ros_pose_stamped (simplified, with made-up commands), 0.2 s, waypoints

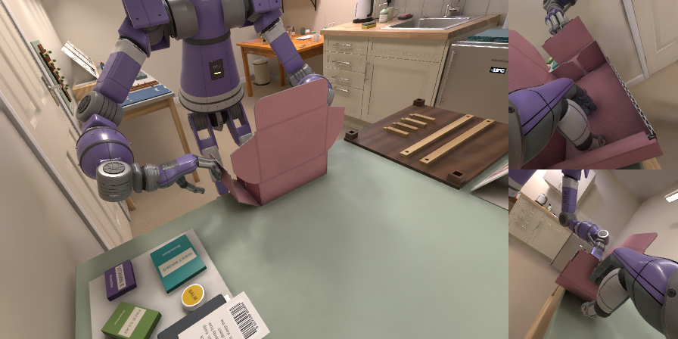R 438 -207 868, -4 55 -84, -5 83 55, 42, tips 14 18 125, 21 75 125, 4 75 126, -13 76 121. L 429 66 797, 0 -1 -100, -20 98 -1, 48, tips 15 -15 124, 21 -78 125, 4 -77 125, -13 -78 121. Base. Camera 1016 -284 1261, -78 29 -56, 43 89 -14
right_pose: {position: {x: 0.4379, y: -0.2074, z: 0.8683}, orientation: {x: 0.030, y: -0.958, z: -0.286, w: 0.009}}
right_gripper: {position: 0.0417}
right_thumb: {thumb_x: 0.0144, thumb_y: 0.0181, thumb_z: 0.1249}
right_index: {index_x: 0.0207, index_y: 0.0749, index_z: 0.1255}
right_middle: {middle_x: 0.0039, middle_y: 0.0748, middle_z: 0.1255}
right_ring: {ring_x: -0.0125, ring_y: 0.0757, ring_z: 0.1214}
left_pose: {position: {x: 0.4295, y: 0.0662, z: 0.7971}, orientation: {x: -0.098, y: 0.995, z: -0.003, w: 0.001}}
left_gripper: {position: 0.0479}
left_thumb: {thumb_x: 0.0147, thumb_y: -0.0150, thumb_z: 0.1238}
left_index: {index_x: 0.0209, index_y: -0.0784, index_z: 0.1252}
left_middle: {middle_x: 0.0045, middle_y: -0.0774, middle_z: 0.1251}
left_ring: {ring_x: -0.0125, ring_y: -0.0784, ring_z: 0.1213}
base: {forward: 0.0000, left: 0.0000, turn_left: 0.000}

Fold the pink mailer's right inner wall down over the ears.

right_pose: {position: {x: 0.4374, y: -0.1833, z: 0.8759}, orientation: {x: 0.030, y: -0.943, z: -0.331, w: 0.009}}
right_thumb: {thumb_x: 0.0145, thumb_y: 0.0187, thumb_z: 0.1246}
right_middle: {middle_x: 0.0039, middle_y: 0.0749, middle_z: 0.1256}
right_ring: {ring_x: -0.0125, ring_y: 0.0753, ring_z: 0.1220}
left_pose: {position: {x: 0.4284, y: 0.0669, z: 0.7915}, orientation: {x: -0.099, y: 0.995, z: -0.002, w: 0.000}}
left_gripper: {position: 0.0447}
left_thumb: {thumb_x: 0.0156, thumb_y: -0.0176, thumb_z: 0.1239}
left_index: {index_x: 0.0204, index_y: -0.0781, index_z: 0.1253}
left_middle: {middle_x: 0.0035, middle_y: -0.0774, middle_z: 0.1251}
base: {forward: -0.0001, left: 0.0000, turn_left: 0.000}
